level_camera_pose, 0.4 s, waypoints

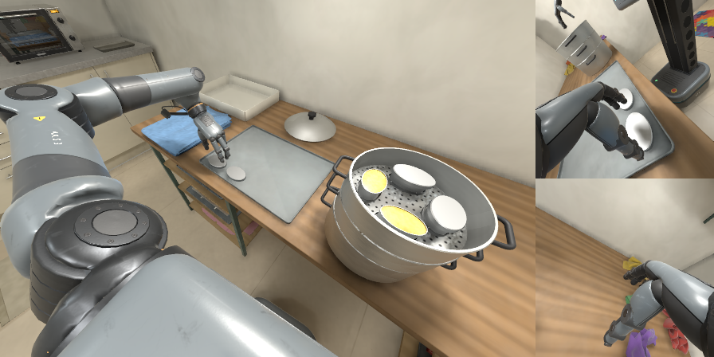R 556 195 9, 0 100 0, 82 -1 58, 96, tips 17 -13 122, 29 106 123, 6 107 125, -18 107 121. L -199 444 518, 3 100 -2, -77 3 63, 87, tips 17 5 124, 28 -98 125, 6 -98 125, -13 -40 67. Base. Camera 504, 0 76 66, 100 0 0
R639549252500600500582499558096t500500500i500500500m500500500r500500500 L450611380503600498423503563087t500500500i500500500m500500500r500500500 B500500500

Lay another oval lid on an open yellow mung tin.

L450621379502600499422502563087r500501500
